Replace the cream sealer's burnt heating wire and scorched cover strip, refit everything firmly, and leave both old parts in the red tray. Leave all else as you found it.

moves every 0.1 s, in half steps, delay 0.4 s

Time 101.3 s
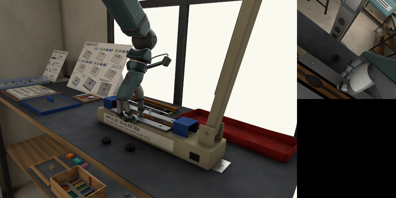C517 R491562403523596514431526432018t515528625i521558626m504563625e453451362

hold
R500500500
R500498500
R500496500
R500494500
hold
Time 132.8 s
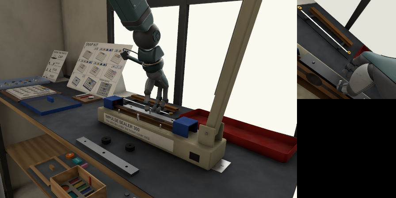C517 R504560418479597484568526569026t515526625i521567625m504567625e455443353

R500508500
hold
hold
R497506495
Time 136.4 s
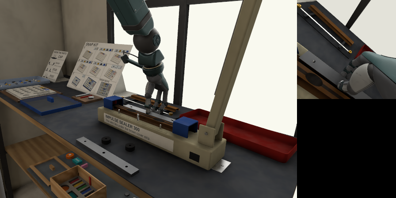C517 R504562418479597484568526569015t515530625i521558625m504563625e456444354

hold
R500496500
hold
hold
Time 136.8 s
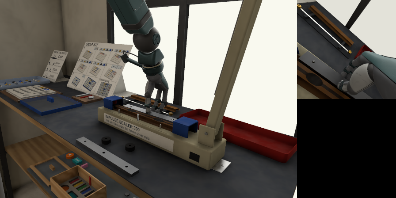C517 R504562418479597484568526569014t515530625i521557625m504560624e456444354

R500498500
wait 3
R502496503
R505496504
hold
R502496503
R502494503
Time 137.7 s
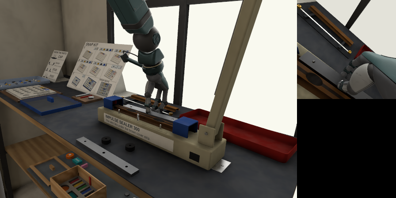C517 R504561418479597484568526569014t515530624i521558625m504560624e456444354

hold
R502494503
hold
hold
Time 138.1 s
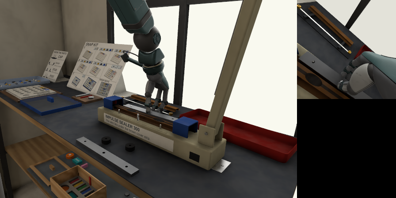C517 R504561418479597484568526569014t515530625i521557625m504560624e456444354

hold
hold
hold
hold
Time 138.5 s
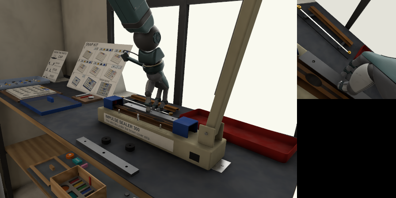C517 R504561418479597484568526569014t515530625i521557625m504560624e456444354

hold
R503496501
hold
hold
R502498503
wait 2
R499498498
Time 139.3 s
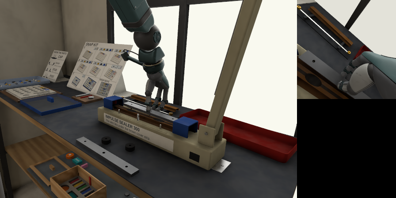C517 R504560418479597484568526569014t515530624i521557625m504560624e456444354

R495498496
hold
R498498497
R499498498
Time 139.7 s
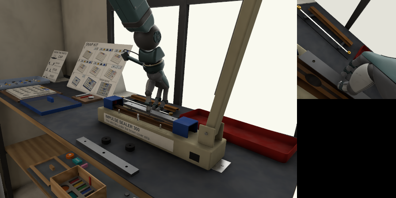C517 R504560418479596484568526569014t515530624i521557625m504560624e456444354

R500496500
R500494500
R501494502
R502494503
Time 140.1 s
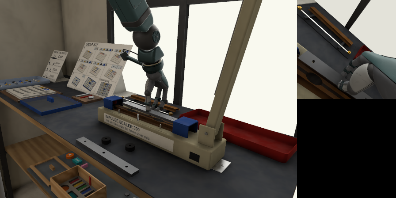C517 R504560418479597484568526569013t515531624i521558625m504560624e455443353

R502492503
R501492502
R500492500
hold
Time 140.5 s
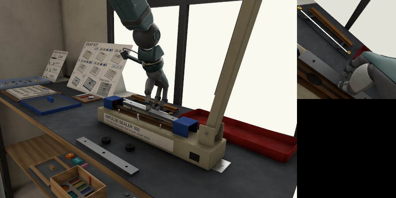C517 R504559418479597484568526569014t515531624i521558625m504560624e455443353

hold
hold
R500502500
R500504500
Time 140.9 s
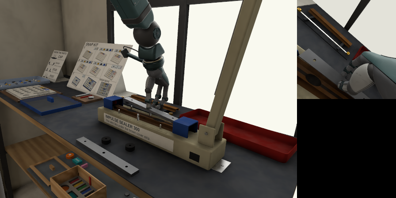C517 R504558418479597484568526569014t515531624i521558625m504560624e455442353

R501506502500498500500
R501506502
R500504500
hold
hold
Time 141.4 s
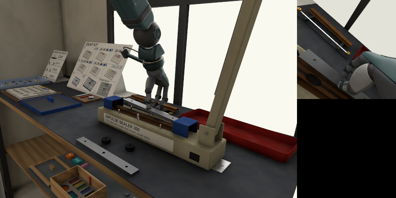C517 R504558418479597484568526569014t515531624i521558626m504560624e455442353

hold
R500502500
R500504500
R500506500
R500506500
R500508500
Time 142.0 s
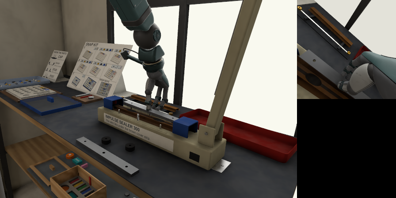C517 R504559418480597484567526569014t515531624i521558626m504560624e455443353

R501508502
R501508502
R501506502
R501504502
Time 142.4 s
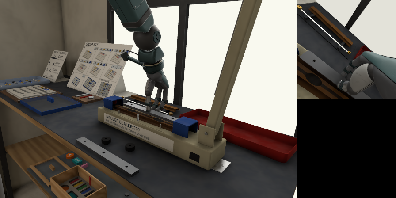C517 R504560418480597484567526569014t515530624i521558626m504560624e456443354

hold
hold
R501502502500500500500t501510498i500495498
Rt500503499i500498499
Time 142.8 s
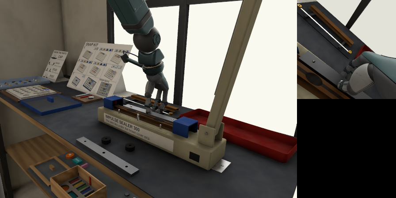C517 R504562418480597484567526569014t515530624i521558625m504560624e456444354

Rt500499500i500501500m500501500
Rt500497500i500504500m500504500
Rt500495499i500506500m500506500
Rt500496500i500509500m500505501
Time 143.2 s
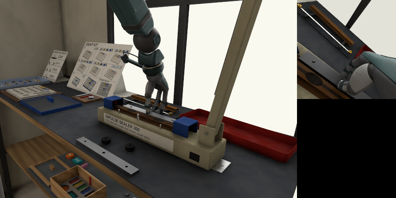C517 R504562418480597484567526569014t515530625i521557625m504560624e456444354

Rt500498500m500504501
Rt500501500
Rt500502500
hold
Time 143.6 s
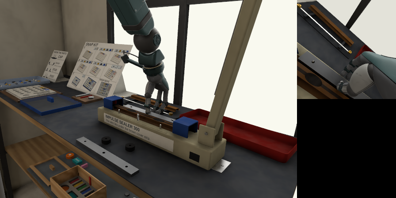C517 R504562418480597484567526569022t515526624i521562625m504564624e456445354

hold
R499492498
R499482498
R499478498
R500482500500502500500
R500490500
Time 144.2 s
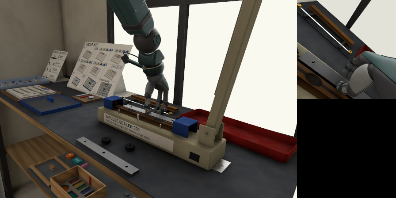C517 R504562418480597484567526569026t515526624i521568625m504567625e456445354

hold
hold
hold
R500504500
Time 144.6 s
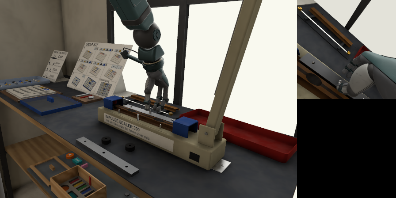C517 R504558418479597484568526569026t515526624i521568625m504567625e455442353

R501510502
R501512502
R500512500
R500512500
R500512500
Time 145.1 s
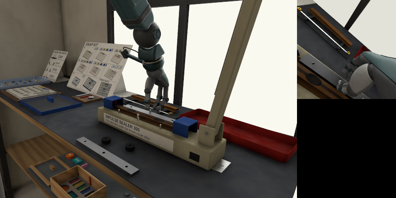C517 R504559418479596484568526569026t515526624i521568625m504567625e455442353

R500508500
hold
hold
hold
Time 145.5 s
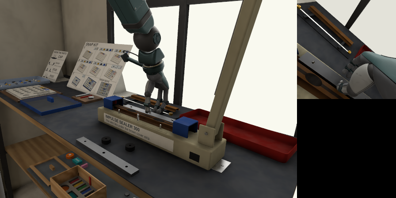C517 R504561418479597484568526569026t515526624i521568625m504567625e456444354

R497502495
R493504493
hold
hold
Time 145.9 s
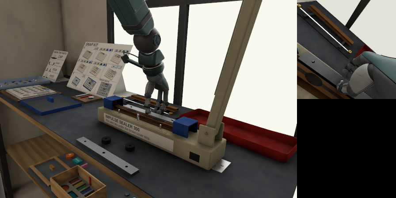C517 R504562418479597484568526569026t515526624i521568625m504567625e456444354

R501502502m500500501
R504502507t500497501
R503500505m500501501
R501496502
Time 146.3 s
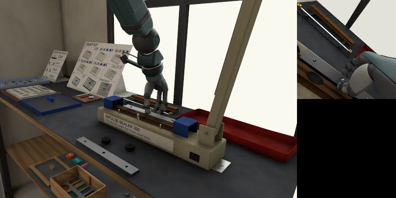C517 R504562417479597484568526569024t515528624i521568625m504567625e456444354

hold
hold
Rt500501499
hold
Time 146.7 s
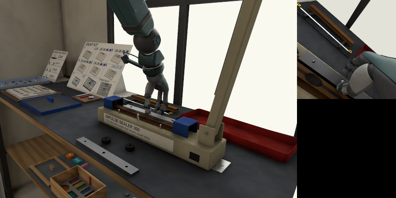C517 R504562418479596484568526569027t515525625i521568625m504567626e456445354

Rt500507499i500496500m500494499
Rt500504500
Ri500496500m500494499
Rt500498500i500495500m500498500
Rm500501500
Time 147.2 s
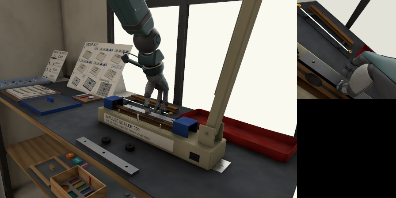C517 R504562418479597484568526569026t515526624i521567625m504568626e456444354

Ri500495500
Ri500495500
Ri500495500m500499500
Rm500499500
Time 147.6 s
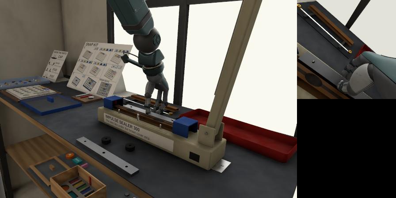C517 R504562418479597484568526569019t515528624i521562625m504563625e456444354

Rt500504500i500498499
Rt501509498i499496498m500498499
Rt501512497i499493497m500497498
Rt501510497
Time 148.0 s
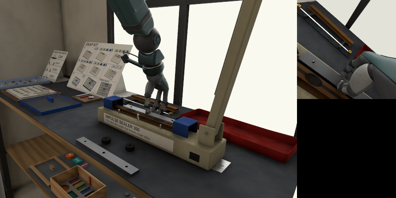C517 R504562418479597484568526569018t515527624i521557626m504563625e456444354

Rt501510497i500492497m500495498
Rm500498500
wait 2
R500496500t500510498m500499500
R500494500
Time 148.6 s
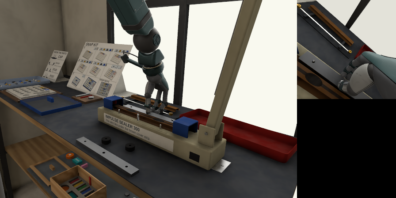C517 R504562418479597484568526569013t515530624i521557625m504560623e456444354

R500492500
R500492500
hold
R501496502t501511497i499494499m500498500
hold
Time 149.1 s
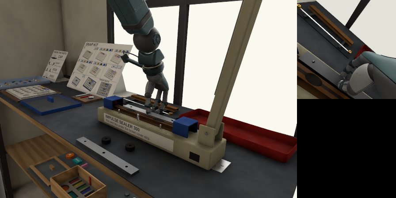C517 R504562418479597484568526569012t515531624i522557625m504559624e456444354

Ri499494498
hold
hold
hold
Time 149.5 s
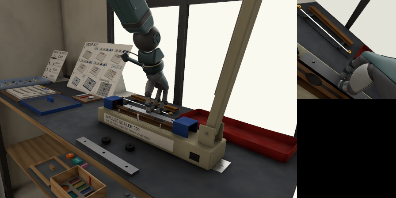C517 R504561418479597484568526569010t515531624i521553625m504558624e456444354

hold
hold
R502498503
hold
hold
R500500500
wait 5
